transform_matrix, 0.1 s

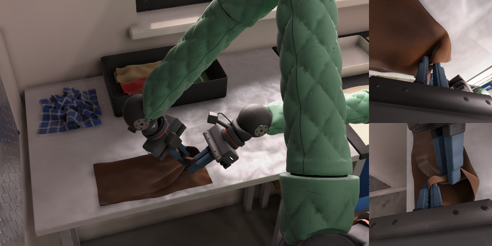R 504 422 31, -16 79 -59, 98 20 0, 3. L 541 445 38, 10 -49 -86, 64 -63 43, 11. Camera -356 519 943, 75 -7 -66, -9 -100 0
right matrix: -0.120 0.979 -0.164 0.504 0.578 0.203 0.790 0.422 0.807 0.000 -0.591 0.031; gripper: 0.003
left matrix: 0.759 0.643 0.100 0.541 0.599 -0.632 -0.492 0.445 -0.253 0.433 -0.865 0.038; gripper: 0.011

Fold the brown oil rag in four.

right matrix: -0.122 0.979 -0.165 0.502 0.577 0.205 0.791 0.421 0.808 0.001 -0.590 0.030; gripper: 0.005
left matrix: 0.776 0.622 0.101 0.543 0.579 -0.641 -0.504 0.444 -0.249 0.450 -0.858 0.029; gripper: 0.008
